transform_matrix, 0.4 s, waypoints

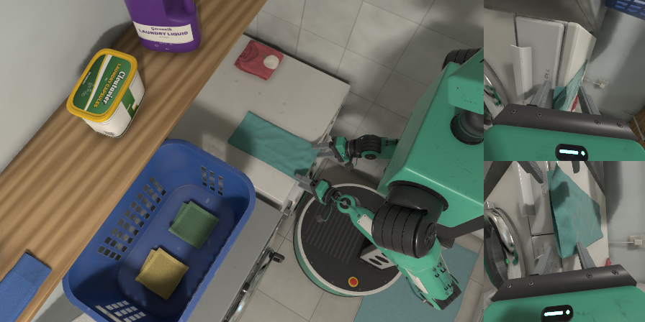R 344 -71 1, 81 28 -52, 53 4 84, 48. L 350 75 3, 92 -12 -37, 37 -1 93, 57. Base. Camera 293 577 1403, 19 -31 -93, -87 -49 -2
right matrix: -0.258 0.534 0.805 0.344 0.958 0.036 0.284 -0.071 0.123 0.845 -0.521 0.001; gripper: 0.048
left matrix: 0.112 0.370 0.922 0.350 0.993 -0.010 -0.117 0.075 -0.035 0.929 -0.368 0.003; gripper: 0.057
base: 0.000 0.000 0.000

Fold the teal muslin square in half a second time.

right matrix: -0.258 0.535 0.804 0.356 0.958 0.036 0.284 -0.067 0.123 0.844 -0.522 0.000; gripper: 0.045
left matrix: 0.112 0.370 0.922 0.359 0.993 -0.009 -0.117 0.075 -0.035 0.929 -0.368 0.003
